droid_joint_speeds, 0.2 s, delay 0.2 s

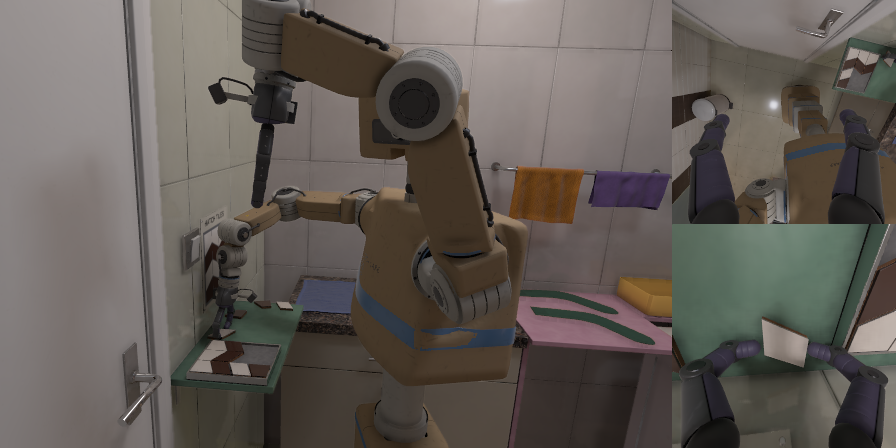R joints 89 46 -108 88 -62 -2 57, 443 -342 4, 13 9 -99, 26 96 12, 50, tips 0 -33 132, 0 33 133. L joints 161 13 -146 66 79 115 14, 333 196 513, 15 0 -99, 0 -100 0, 126, tips 0 75 146, 0 -74 147. Torso joints 681. Base. Camera 329 816 604, -18 -96 -22, -98 17 4

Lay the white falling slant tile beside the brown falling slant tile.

[0.00, -0.06, -0.01, -0.08, -0.06, 0.03, 0.00, 0.60, 0.000, 0.000, 0.000, 0.000, 0.000, 0.000, 0.01, 0.00, 0.00, 0.00, 0.00, 0.00, 0.00, 0.00, 0.000, 0.000, 0.000, 0.000, 0.000, 0.000, 0.000, 0.000, 0.000, 0.00]
